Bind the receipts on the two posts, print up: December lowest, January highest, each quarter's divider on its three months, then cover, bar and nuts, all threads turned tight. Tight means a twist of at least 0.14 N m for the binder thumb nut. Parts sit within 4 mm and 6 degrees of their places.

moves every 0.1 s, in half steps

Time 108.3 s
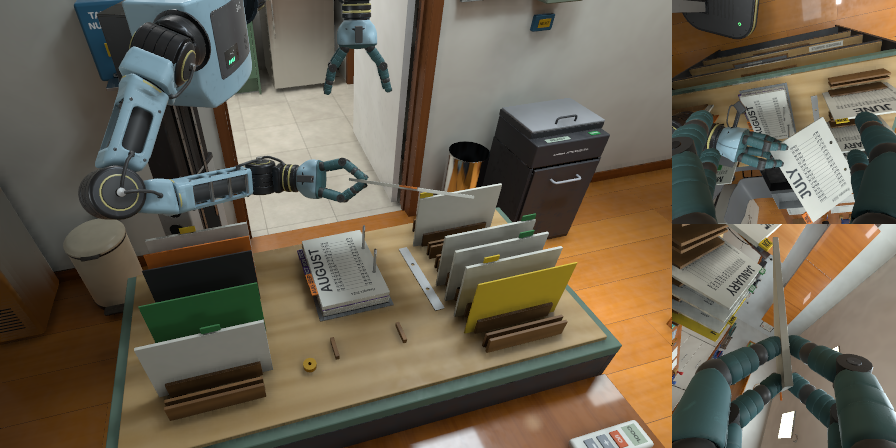C540 R508632440597493478506416555000t518493629i519508631m481508630r481493630e399611405 L509598484501597477600500506112t519566631i519434631m481434631r481566631e498540573

R423546509539526486500
R418548512539526489500
R412552514540526491500
R408552517540526494500
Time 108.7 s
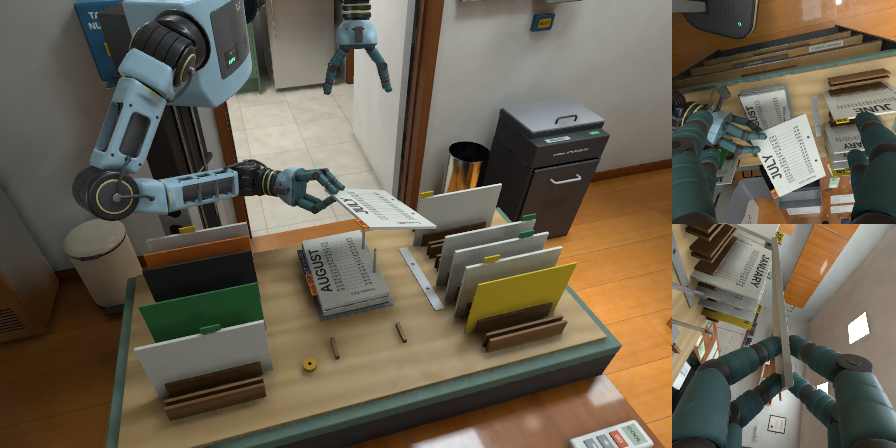C540 R494640441592494462508406533000t518493629i519508631m481508630r481493630e391616413 L509598484501597477600500506112t519566631i519434631m481434631r481566631e498540573

R411552517538524495500
R418550517533522498500
R442548512523516498500
R466544507
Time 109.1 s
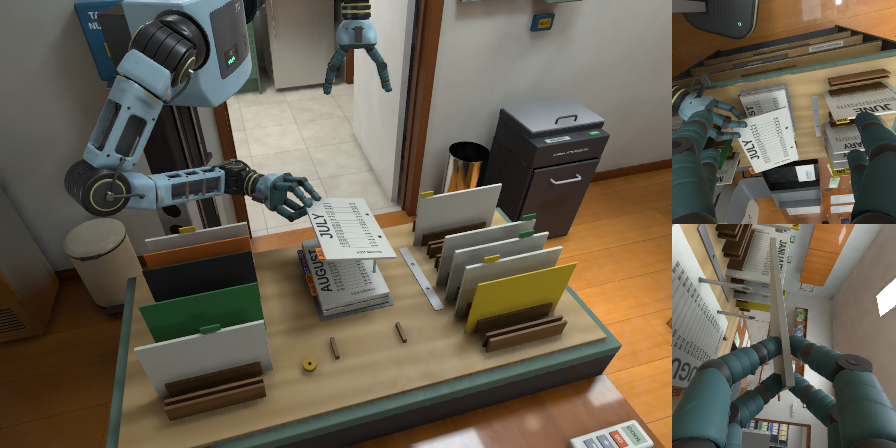C540 R482649443587501451509401514000t518493629i519508631m481508630r481493630e385618420 L509598484501597477600500506112t519566631i519434631m481434631r481566631e498540573

R486530505
R495516504i500457462m500459463
hold
R498500501500500500500
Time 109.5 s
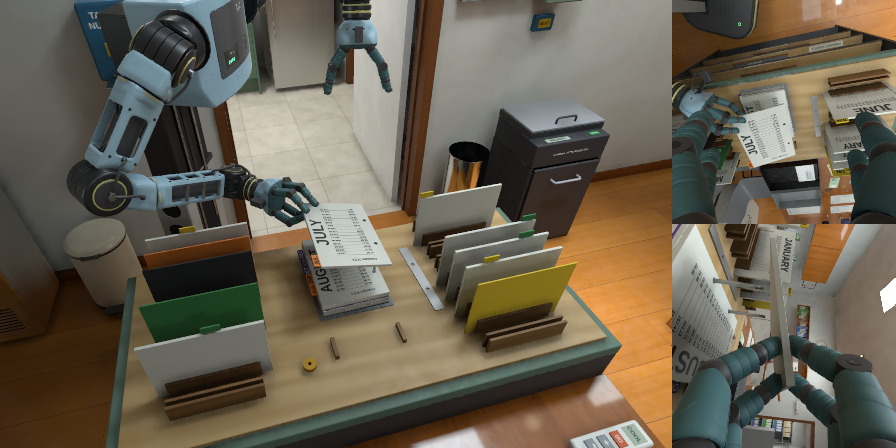C540 R481652443587501450509401513000t518493629i519508631m481508630r481493630e384619421 L509598484501597477600500506112t519566631i519434631m481434631r481566631e498540573

hold
hold
R498508501502500496500
R498516501503498493500
R498518501503498493500
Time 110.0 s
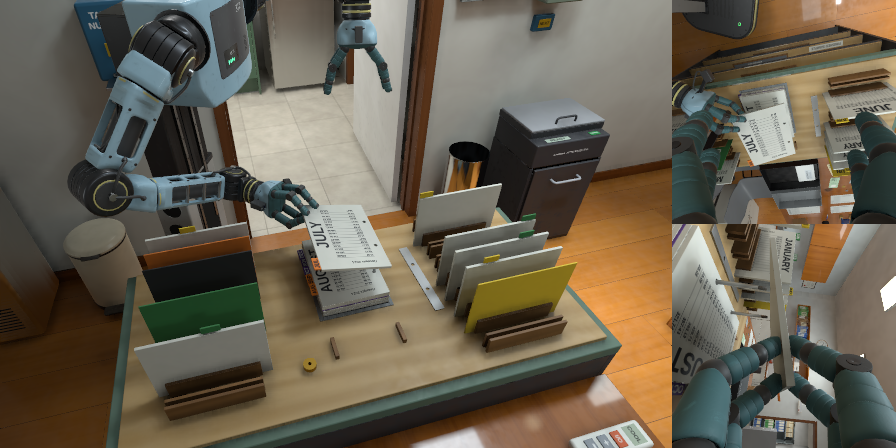C540 R481653443587501450508401512000t518493629i519508631m481508630r481493630e385619422 L509598484501597477600500506112t519566631i519434631m481434631r481566631e498540573

R498514501
R498510501500500497500t501526483i500457461m500459462r500539465
R497512502
R497520502
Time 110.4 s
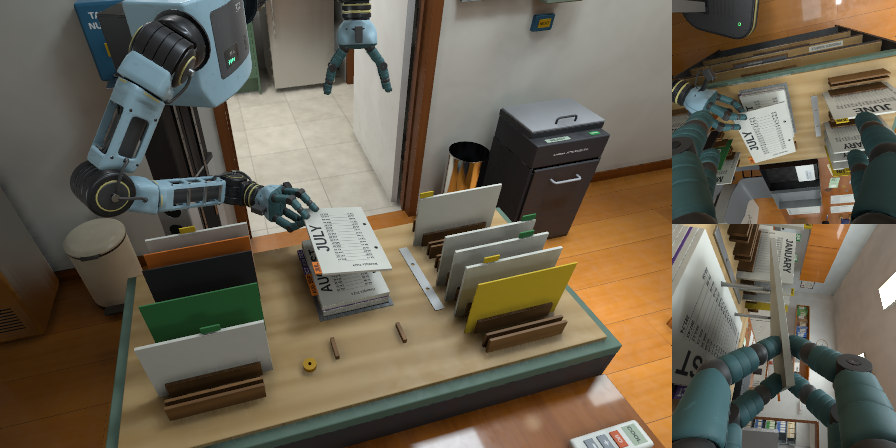C540 R481656443587500451506401511000t519493629i519508631m481508630r481493630e385620422 L509598484501597477600500506112t519566631i519434631m481434631r481566631e498540573

R497528502
R497536502
R498538504
R498538504
